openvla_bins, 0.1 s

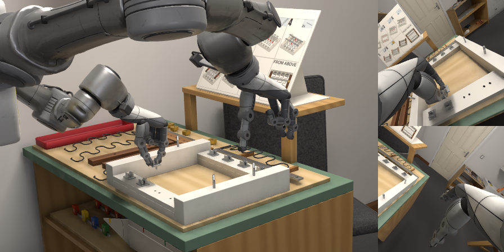R 147 23 1237, 5 96 26, 81 -19 55, 104, tips 9 -10 133, 26 112 135, 7 113 135, -11 43 72. L -84 79 1537, 8 95 29, -80 24 -56, 4, tips 16 -36 134, 18 -62 135, 7 -49 67, -11 -46 60. Base. Camera 592, -5 -96 -26

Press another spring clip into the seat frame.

128 128 128 128 128 128 255 128 128 128 128 128 128 128 128 128 128 128 128 129 137 122 128 128 128 0 128 128 128 128 128 128 128 128 128 128 128 128 128 128 128
